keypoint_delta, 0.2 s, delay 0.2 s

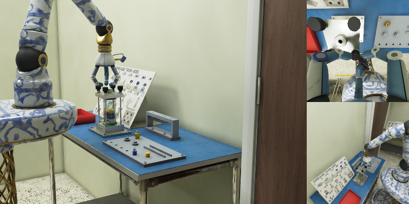R -208 259 1743, 0 100 0, 4 0 -100, 32, tips 0 -24 132, 23 8 132, -18 15 132. Base. Camera 472, 0 19 98, 100 0 0

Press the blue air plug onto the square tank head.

R527480441500500504500500496t500499501i500504501m497499500 B500500500
